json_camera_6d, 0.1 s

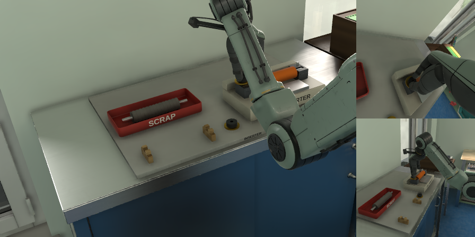R 175 -128 1182, 9 84 53, 48 -50 72, 5, tips 20 38 149, 21 73 150, 8 52 90, -13 48 80. Camera 644, -9 -85 -52
{"arm": {"position": [0.175, -0.128, 1.182], "rotation": [-0.870, -0.194, 0.453, 0.485, -0.501, 0.717], "gripper": 0.005, "thumb": [0.020, 0.038, 0.149], "index": [0.021, 0.073, 0.150], "middle": [0.008, 0.052, 0.090], "ring": [-0.013, 0.048, 0.080]}}

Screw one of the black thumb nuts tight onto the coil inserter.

{"arm": {"position": [0.174, -0.132, 1.179], "rotation": [-0.843, -0.209, 0.496, 0.530, -0.489, 0.693], "gripper": 0.005, "thumb": [0.020, 0.039, 0.149], "index": [0.021, 0.074, 0.150], "middle": [0.008, 0.052, 0.090], "ring": [-0.013, 0.048, 0.080]}}
